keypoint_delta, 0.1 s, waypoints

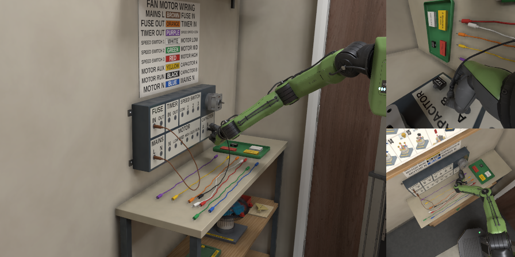R 94 488 1840, -58 -18 80, 24 90 37, 2, tips 16 34 106, 19 56 109, 7 45 63, -10 43 56. Base. Camera 647, 1 25 97, 100 -2 0

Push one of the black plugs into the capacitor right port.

R499500501498495498501506502t500495502i499504500m500500500r500500500 B500500500
